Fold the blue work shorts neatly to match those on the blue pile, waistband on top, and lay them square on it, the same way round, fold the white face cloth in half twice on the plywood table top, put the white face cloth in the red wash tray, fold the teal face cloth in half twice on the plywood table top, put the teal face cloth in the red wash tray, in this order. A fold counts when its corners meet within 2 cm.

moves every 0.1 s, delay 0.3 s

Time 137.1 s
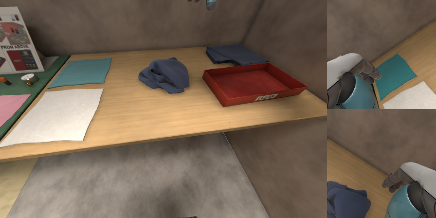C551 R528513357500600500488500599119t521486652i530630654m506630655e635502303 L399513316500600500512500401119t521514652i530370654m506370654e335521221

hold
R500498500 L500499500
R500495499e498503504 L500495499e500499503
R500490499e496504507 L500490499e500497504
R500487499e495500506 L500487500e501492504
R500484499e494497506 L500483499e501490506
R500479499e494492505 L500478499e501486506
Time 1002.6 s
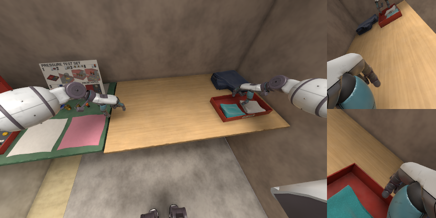C551 R646654401497600503458496591046t521512653i521603655m508554593e667563271 L426648365504600503411505455053t522492654i521391655m509446593e343568260

R499499498499506500500
R500499498499506500500
R500498499500506500500
R499498499500506500500
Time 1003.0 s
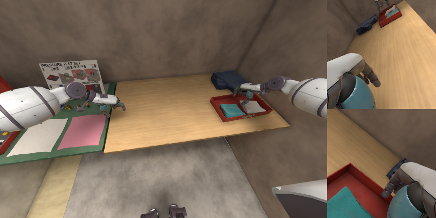C551 R646653401498600503466496594046t521512653i521603655m508554593e668562270 L426648365504600503411505455053t522492654i521391655m509446593e343568260

R499499499499506499500
R500499498499506499500
R499499499499506500500
R500498499500506500500
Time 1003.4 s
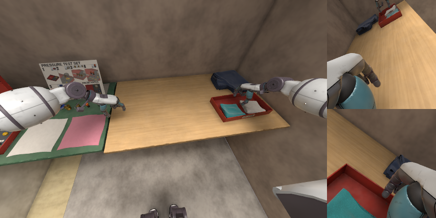C551 R645653400498600503474497597046t521512653i521603655m508554593e668560269 L426648365504600503411505455053t522492654i521391655m509446593e343568260

R499499499500505500500
R499499499500505499500
R499499499499506499500
R500499499499506500500
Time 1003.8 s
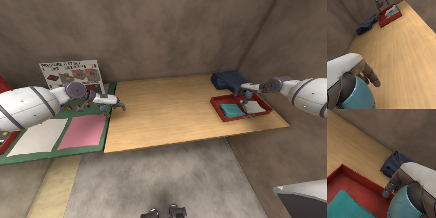C551 R645652400499600502483498599046t521512653i521603655m508554593e669559268 L426648365504600503411504455053t522492654i521391655m509446593e343568260

R500499499499506500500
R499500499500506499500
R499500499500506499500
R500500499499505500500
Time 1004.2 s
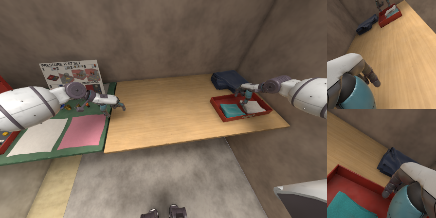C551 R645652399499600501492499600046t521512653i521603655m508554593e669559267 L426648365504600503411505455053t522492654i521391655m509446593e343568260

R500499499499503500500
R499500499500502500500
hold
R500500500
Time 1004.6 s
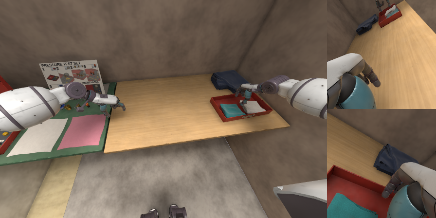C551 R645652399500600500500500600046t521512653i521603655m508554593e669559267 L426648365504600503411505455053t522492654i521391655m509446593e343568260

hold
hold
Rt500502500i500498500
R501500501500499500500t500506500i500495500
R502500501500497500500t500509500i500491500
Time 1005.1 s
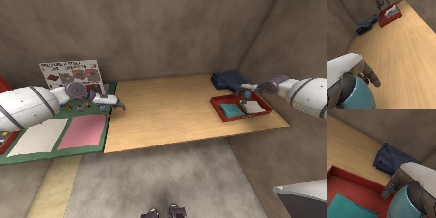C551 R645652398500600500502500600046t521512653i521603655m508554593e669559267 L426648365504600503411504455053t522492654i521391655m509446593e343568260

R502501502500496500500t500511500i501490500
R502501502500496500500t500511500i501489500
R502502502500496500500t500510500i501490500
R502502502500496500500t500508500i500495500
R502503502500496500500t500503500i500496500
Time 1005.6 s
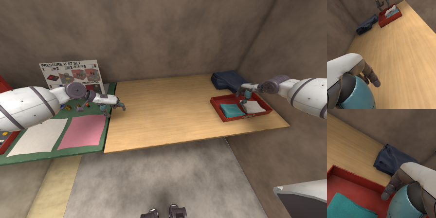C551 R645652399500600500498500600034t521521653i521595655m508554593e669559267 L426648365504600503411505455053t522492654i521391655m509446593e343568260

R502503502501496500500
R503503502501495500500t501509498i502488498m500500498
R503503501500495500500t500501500i500499500m500500501
R502504501500496500500m500500501
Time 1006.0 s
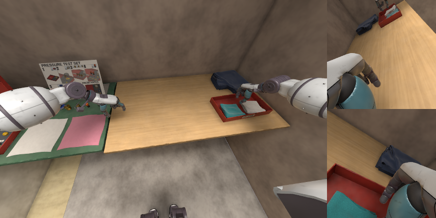C551 R646653400500600500492500600019t521531653i522586655m508554593e669560268 L426648365504600503411504455053t522492654i521391655m509446593e343568260

R503505502500496500500
R503505502500496500500
R502505502500496500500
R502505501500495500500
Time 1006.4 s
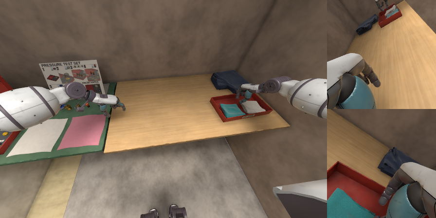C551 R647654400500600501486499599015t522533653i523582654m508554593e668561269 L426648365504600503411504455053t522492654i521391655m509446593e343568260

R502505502501495501500e498500504
R503505502501496501500
R503505502500496500500
R502507501500495500500
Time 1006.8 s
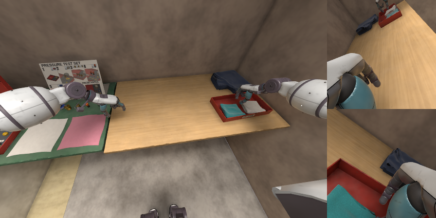C551 R648656401500600501479499598017t521532653i523584655m509554593e668562270 L426648365504600503411504455053t522492654i521391655m509446593e343568260

R502505502500495500500
R503505502500496500500
R503506502500496500500
R502507502501496500500
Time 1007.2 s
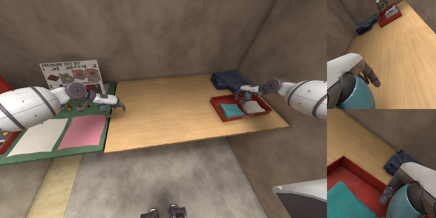C551 R649659402499600501473499596017t521532653i523584655m509554593e667563272 L426649365504600503411504455053t522492654i521391655m509446593e343569260

R502507502501496500500
R503508502500495500500
R503509502500495500500
R502510502500496500500
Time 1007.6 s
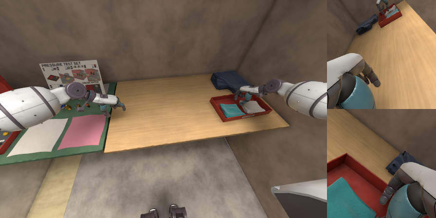C551 R651662403499600502467498594017t521532653i523584655m509554593e665566274 L426649365504600503411504455053t522492654i521391655m509446593e343569260

R502509502500496500500
R502508501500496500500
R502507501
R501505501500498500500
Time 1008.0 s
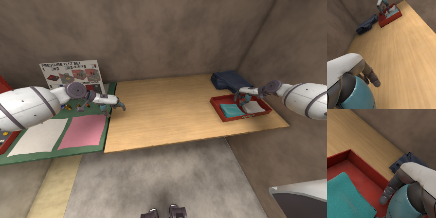C551 R652666404499600502460498592017t521532653i523584655m509554593e664569276 L426649365504600503411504455053t522492654i521391655m509446593e343569260

R501502501
hold
hold
hold
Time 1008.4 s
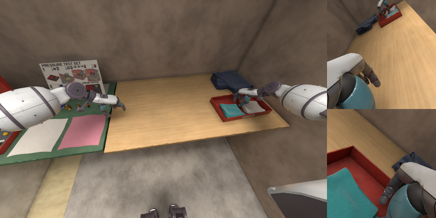C551 R652668404499600502456498590017t521532653i523584655m509554593e662572278 L426648365504600503411504455053t522492654i521391655m509446593e343569260

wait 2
R500501500
R499503500
R498503500
R499503500
R499503500
R499504500
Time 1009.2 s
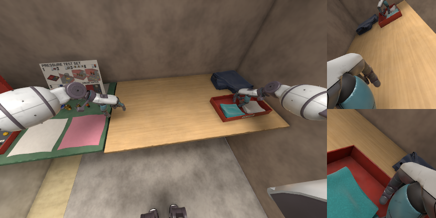C551 R652669404499600502456498590017t521532653i523584655m509554593e662572278 L426649365504600503411504455053t522492654i521391655m509446593e343569260

R499503500
R500503500
R500503500
R500503499
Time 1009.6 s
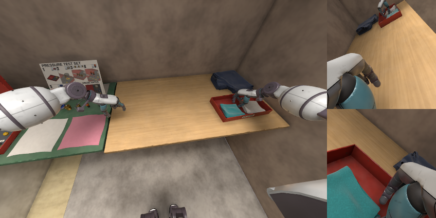C551 R652670404499600502456498590017t521532653i523584655m509554593e662573278 L426649365504600503411504455053t522492654i521391655m509446593e343569260

R500503500
R500503500
R499504500
R500504500
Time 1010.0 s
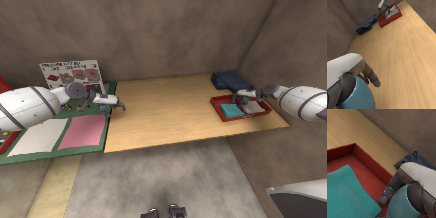C551 R652672404499600502456498590017t521532653i523584655m509554593e662573278 L426649365504600503411504455053t522492654i521391655m509446593e343569260

R500500500
hold
hold
hold
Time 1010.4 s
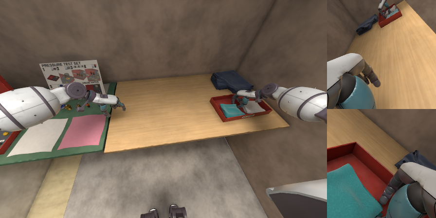C551 R652673404499600502456498590017t521532653i523584655m509554593e661574279 L426648365504600503411505455053t522492654i521391655m509446593e343569261

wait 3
R500501500
hold
R500502500
hold
hold
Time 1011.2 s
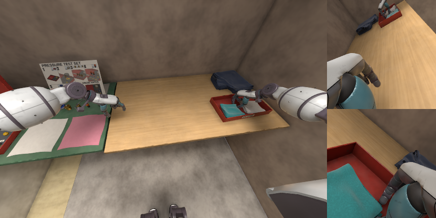C551 R652673404499600502456498590017t521532653i523584655m509554593e661574279 L426648365504600503411505455053t522492654i521391655m509446593e343569261

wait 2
Rt500499499
hold
Rt500499500
hold
Rt500498501i500499500
Rt500501500i504493500m500500499
Ri504492500
Ri504491500
Ri503495500
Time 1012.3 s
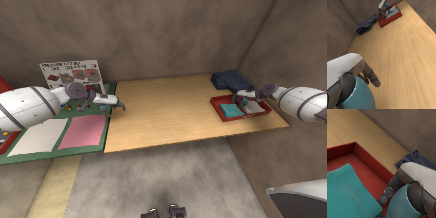C551 R652673404499600501456498590017t521532653i523583655m509554593e661574279 L426649365504600503411505455053t522492654i521391655m509446593e343569261

Ri503497500
hold
hold
hold
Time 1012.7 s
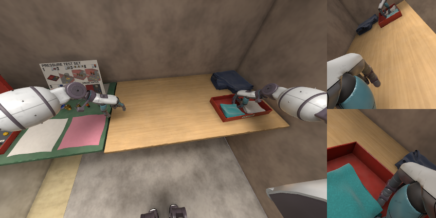C551 R652673404499600501456498590011t521532653i528574655m509554592e661574279 L426649365504600503411505455053t522492654i521391655m509446593e343569261

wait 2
R500501501500504500500
R501501501500507500500
R502501501500508500500
R502502500500508500500
R502502500500508500500
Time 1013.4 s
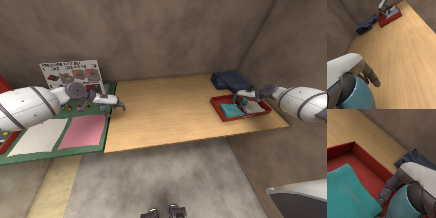C551 R652673404499600501459499591011t521532653i530573655m509554592e661574279 L426649365504600503411505455053t522492654i521391655m509446593e343569261

R502501501500508500500
R502502501500508500500
R502501501501508500500
hold
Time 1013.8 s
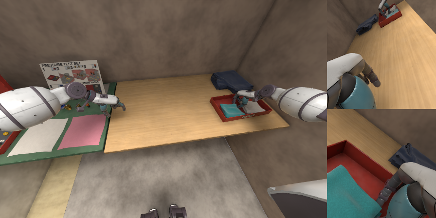C551 R653673405499600501470499595010t521533653i530573655m509554592e662572278 L426648365504600503411505455053t522492654i521391655m509446593e343569261

hold
hold
Ri500489497
hold
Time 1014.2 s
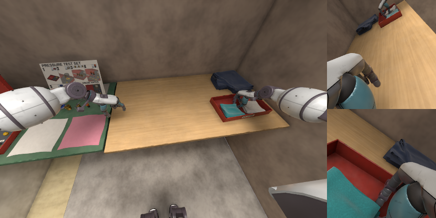C551 R653673405499600502479498598011t521533653i530573655m509554592e663571277 L426649365504600503411505455053t522492654i521391655m509446593e343569261

hold
hold
Ri500499499
hold
hold
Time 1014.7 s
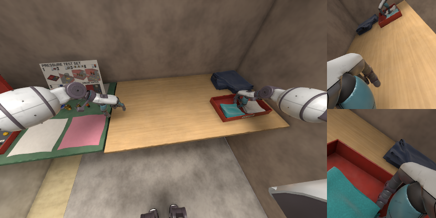C551 R653673405499600502479498598006t521533653i530563652m509554592e663570277 L426648365504600503411505455053t522492654i521391655m509446593e343569261

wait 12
Ri499508501
Ri499507501
Ri500508501
Ri500509501
Ri500510501
Ri500511502
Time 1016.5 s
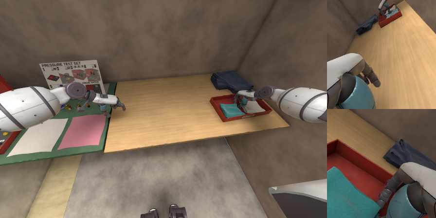C551 R653673405499600502479498598008t521533653i529568652m509554592e663570277 L426648365504600503411505455053t522492654i521391655m509446593e343569261

Ri500512502
R500502500
hold
hold
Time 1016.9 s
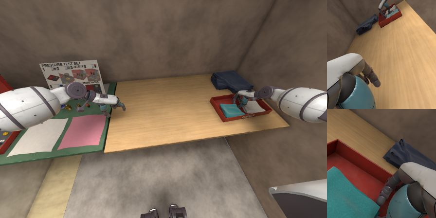C551 R653673405499600502479498598014t521533653i529579654m509554592e663570277 L426648365504600503411505455053t522492654i521391655m509446593e343569261

hold
R500500500
R500499500500500500500
R501497500
R501494500
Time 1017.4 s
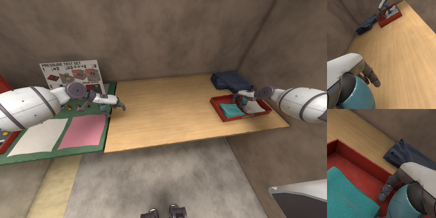C551 R653673405499600502479498598018t521533653i529588655m509554592e663571277 L426649365504600503411505455053t522492654i521391655m509446593e343569261

R501492500
R500492500
R501492500
R501492500
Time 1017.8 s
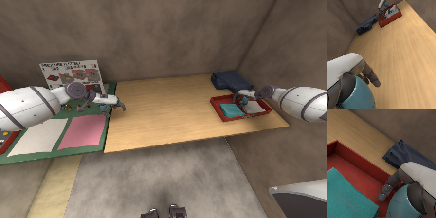C551 R653671405499600502479498598018t521533653i529588655m509554592e663570276 L426648365504600503411504455053t522492654i521391655m509446593e343569260

R501493500
R500494500
R499495500
R499496500
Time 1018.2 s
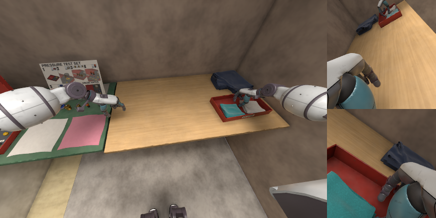C551 R654668405499600502479498598018t521533653i529588655m509554592e664568276 L426648365504600503411505455053t522492654i521391655m509446593e343569260

hold
hold
hold
R498498499500502500500t500493501i493502500m500500501
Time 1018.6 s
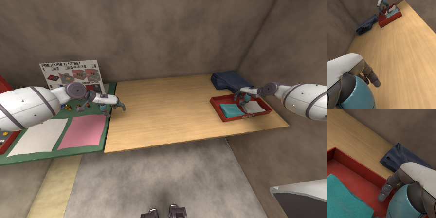C551 R654665405499600502479498598018t521533653i529588655m509554592e665567275 L426648365504600503411505455053t522492654i521391655m509446593e343569260

R496494498499503500500t500489501i493506500
R493490496499504499500t500487500i494509499
R491488495499505499500t500488500i497511500
R490486494499506500500t500490500i499510500
R490486494499507500500
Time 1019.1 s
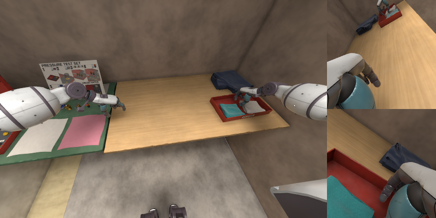C551 R653664404499600501481499598025t521527653i524590655m509554593e665566274 L426648365504600503411504455053t522492654i521391655m509446593e343569260

R491487493499507500500
R492487493499507500500
R493488494500507500500
R494490495500506500500
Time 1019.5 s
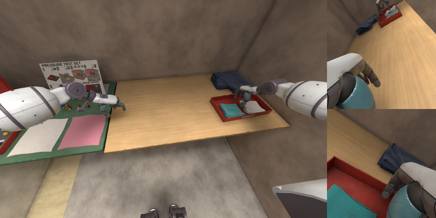C551 R649659402500600500489500599044t521514653i521602655m509554593e667563272 L426648365504600503411505455053t522492654i521391655m509446593e343569260

R496493496500505500500
R497495497500503500500
hold
hold
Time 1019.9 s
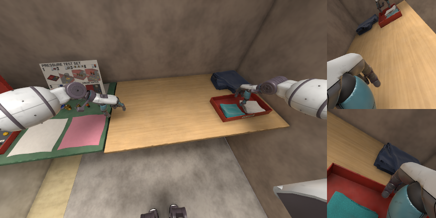C551 R646654400500600500500500600045t521513654i521603655m509554593e669560269 L426649365504600503411505455053t522492654i521391655m509446593e343569260

hold
R499495499t500497500i500503500 L500497499500499500500t500504500i500496500
R498489497500499500500t500493500i500506500 L500493498500498499500t500507500i500493500
R497483495501498500500t500490500i500509500 L500488497501497499500t500510500i500490500
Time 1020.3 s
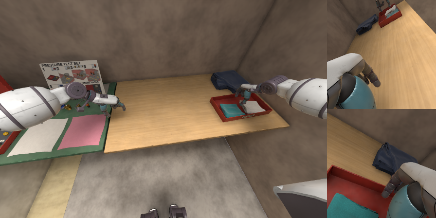C551 R645652399500600500502500600045t521513654i521603655m509554593e669559268 L426649365504600503411504455053t522492654i521391655m509446593e343569260

R496480493502498500500t500489500i500510500 L500485495501496499500t500511500i500490500
R493478491502497500500t500489500i500511500 L500483494501495499500t500511499i500490499
R491478490502497500500t500489500i500511500 L500483493500494498500t500510498i500490498
R490480489502497500500t500489499i500509499 L501485493500494498500t500507498
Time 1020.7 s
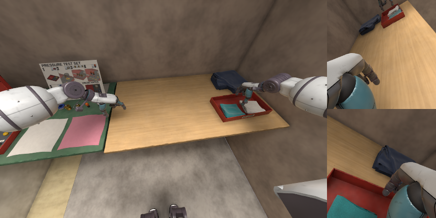C551 R644647397500600501500499600057t521505654i521611655m509554593e670557266 L427645364505600504412506452067t521501654i521382655m509446593e343567259

R489482489502497501500t500490498i500509498 L500486494501494498500
R489485489502498501500 L500487494501494498500t500502500
R487486488502498501500 L500488493501494498500
R486487487502498500500 L500488493501494499500
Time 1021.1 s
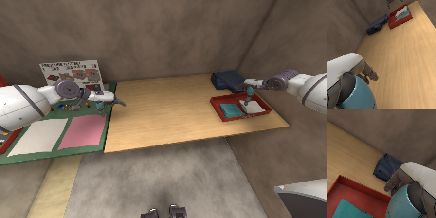C551 R640638393500600505496495600079t521491653i521625654m509554593e672553260 L427638362506600505417508445084t521513652i521371653m509446593e340564254

R484487487502499500500 L499488494501494499500
R483489486502499501500 L499489494502493498500
R481489486502498501500 L499490493502494498500
R480490485502498500500 L499490492501494499500
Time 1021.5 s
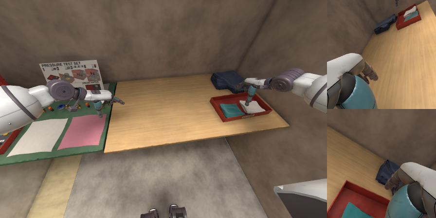C551 R634632388500600508493492599085t521486652i521630653m509554593e674549255 L427633359508599507423511437085t521514652i521371653m509446593e338562249

R478491485503499500500 L499490493501494499500
R477493485503499501500 L498492494501494499500
R477494484502498501500 L498493493501494499500
R477495484502498500500 L498494493501494499500
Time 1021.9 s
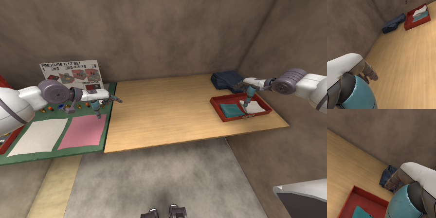C551 R626627382499599512491488599086t521486652i521630653m509554593e675545250 L426628356509599510429514431085t521514652i521371653m509446593e336559243

R479497486 L498496494501495499500
R483499489501499500500 L498497495501496499500
R487500492 L500499497501497499500
L500500499
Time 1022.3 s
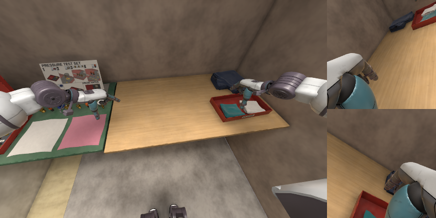C551 R616625376499599516489484598086t521486652i521630653m509554593e675543247 L425625353510599512436516425085t521514652i521371653m509446593e335557238

R498500499500500501500
hold
hold
hold
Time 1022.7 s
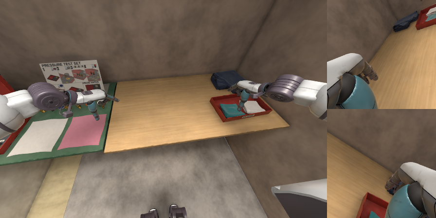C551 R611624373499599517489483598086t521486652i521630653m509554593e676542246 L425625352511598514439517423085t521514652i521371653m509446593e334557236

hold
hold
hold
hold
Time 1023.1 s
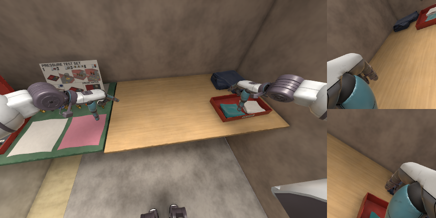C551 R611624373498599517489483598086t521486652i521630653m509554593e676542246 L425625352511598514439517423085t521514652i521371653m509446593e334557236

hold
hold
hold
hold
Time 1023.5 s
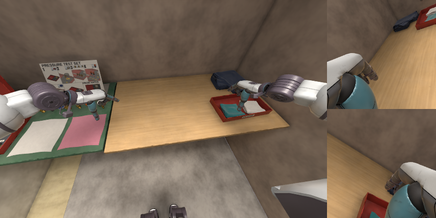C551 R611624373498599517489483598086t521486652i521630653m509554593e676542246 L425625352511598514439517423085t521514652i521371653m509446593e334557236

hold
hold
hold
hold
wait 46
done
